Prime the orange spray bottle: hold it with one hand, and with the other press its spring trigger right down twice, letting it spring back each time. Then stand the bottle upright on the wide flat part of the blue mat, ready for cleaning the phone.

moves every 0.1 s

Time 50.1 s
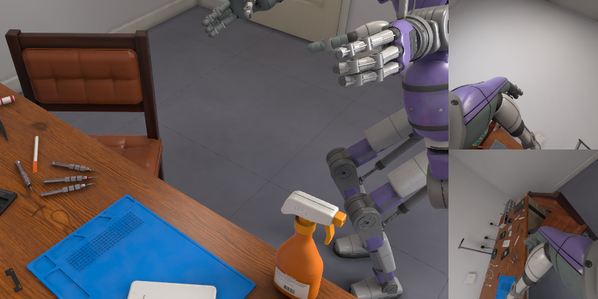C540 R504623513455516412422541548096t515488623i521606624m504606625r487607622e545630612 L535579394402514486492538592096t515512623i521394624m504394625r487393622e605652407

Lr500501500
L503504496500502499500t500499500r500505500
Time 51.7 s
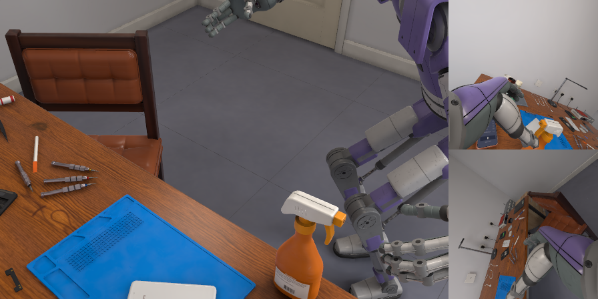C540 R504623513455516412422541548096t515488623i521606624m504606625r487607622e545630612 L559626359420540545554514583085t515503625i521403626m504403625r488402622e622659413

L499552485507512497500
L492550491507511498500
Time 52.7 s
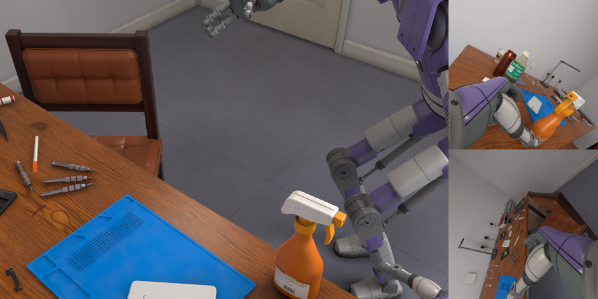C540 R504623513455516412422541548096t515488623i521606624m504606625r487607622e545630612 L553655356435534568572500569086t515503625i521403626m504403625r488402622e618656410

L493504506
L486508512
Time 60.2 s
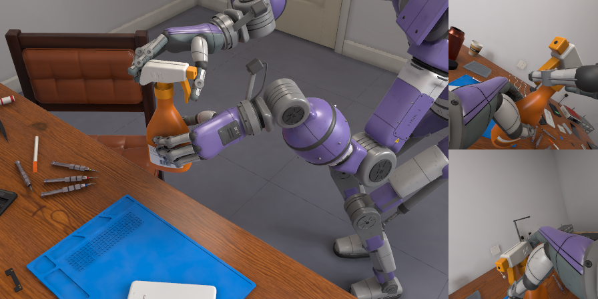C540 R477611428468551420407466516088t515496624i521604625m504595625r488588622e535600535 L475638427415534539542500591045t514486624i520426625m503427625r487427622e579674449

Rt501539499i499481504m500491500
Rt502536498i499485503m500489499
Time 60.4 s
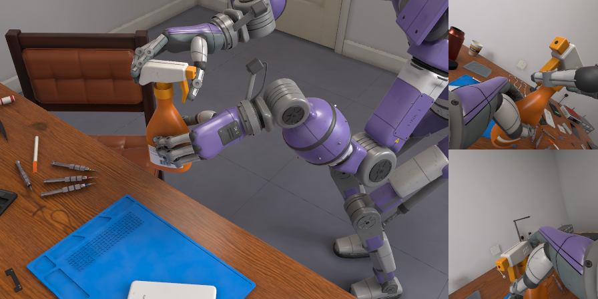C540 R477611428468551420407466516079t513504625i521600626m504595625r488595622e535600535 L475638427415534539542500591045t514486624i520426625m503427625r487427622e579674449

Rt505532497i499482503m500486499r500499500
Rt507527497i499482503m500486499
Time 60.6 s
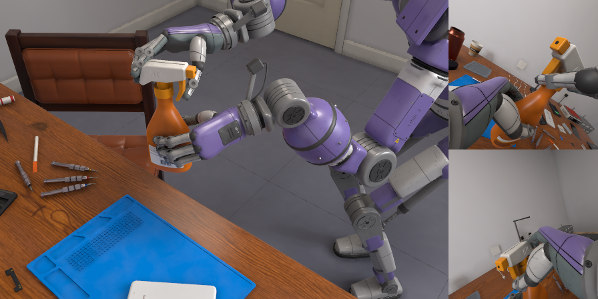C540 R476611428467551420407466516073t511508625i521599626m504594625r487595622e535600535 L475638427415534539542500591045t514486624i520426625m503427625r487427622e579674449

hold
Rt508527496i498484502
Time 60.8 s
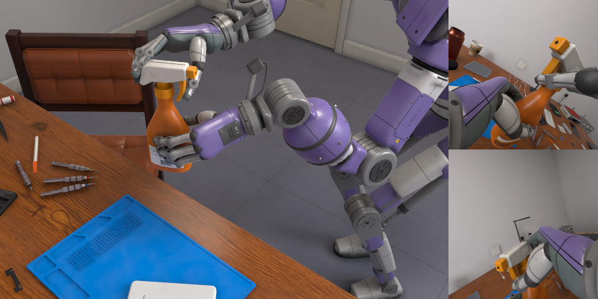C540 R476611428467551420408465516073t511507625i522598627m504592625r488594622e535600535 L476638427415534539542500591045t514486624i520426625m503427625r487428622e579674449

Rt504515500i499493502m500494500
Rt500501500i500501500m500501500
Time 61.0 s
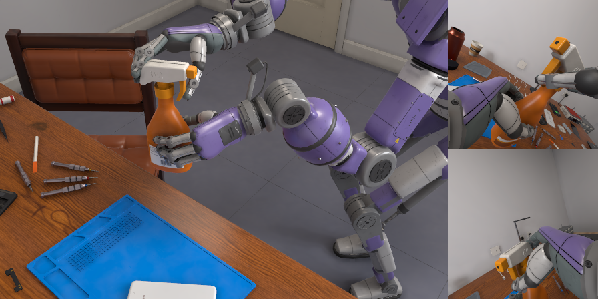C540 R476611428467551420408465516076t512505625i522599626m504593625r488594622e535600535 L476638427415534539542500591045t514486624i520426625m503427625r487428622e579674449

Rt500500501i500502500m500502500r500501500
Rt499503501i500499501m500501500r500502500
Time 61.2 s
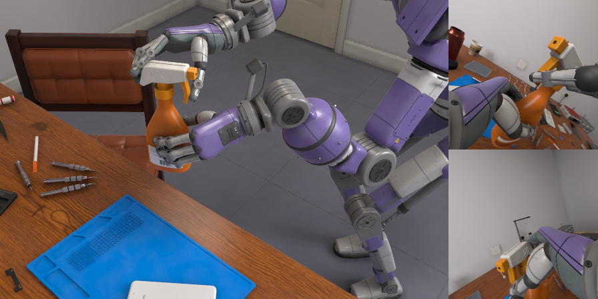C540 R477611428468551420407466516085t513498625i522602625m504595625r488594622e535600535 L475638427415534539542500591045t514486624i520426625m503427625r487428622e579674449

Rt498506501i500499501m500501500r500504500 L501498500
Rt498507501i500499500m500502500r500504500
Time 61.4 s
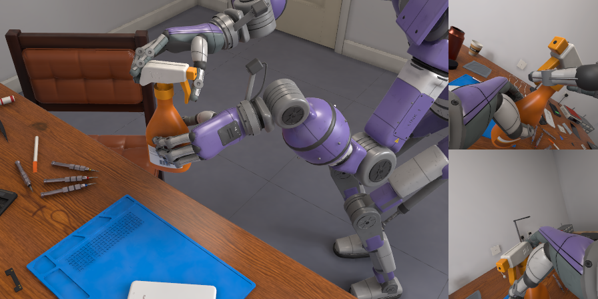C540 R477611428468551420407467516088t513497625i522604625m504597625r487597622e535600535 L475638427415534539542500591045t514486624i520426625m503427625r487428622e579674449

Rt499496500i500501500m500510500r500508500
Rt500492499i499501500m500511500r500507500
